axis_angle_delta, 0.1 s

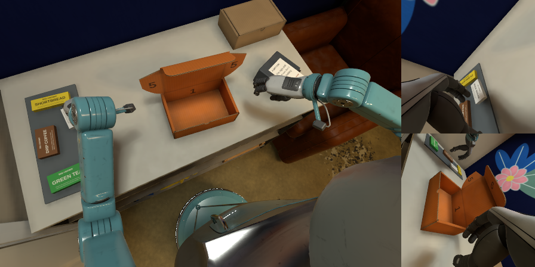R 435 -185 899, 29 -6 -96, 60 79 13, 35, tips 15 22 124, 21 72 126, 4 72 125. L 494 351 867, -14 25 -96, -88 -48 0, 76, tips 15 -1 125, 22 -92 126, 4 -92 126. Base. Camera 207 145 1454, 28 -17 -95, -30 -95 8

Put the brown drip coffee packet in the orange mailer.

right position: -0.3 -5.5 -0.7; rotation: -0.24 -0.14 0.96 14.5; thumb: 0.0 0.0 0.0; index: 0.0 0.0 0.0; middle: 0.0 0.0 0.0
left position: 1.2 5.6 -0.1; rotation: 0.03 -0.01 1.00 21.5; thumb: 0.0 0.0 0.0; index: 0.0 0.0 0.0; middle: 0.0 0.0 0.0
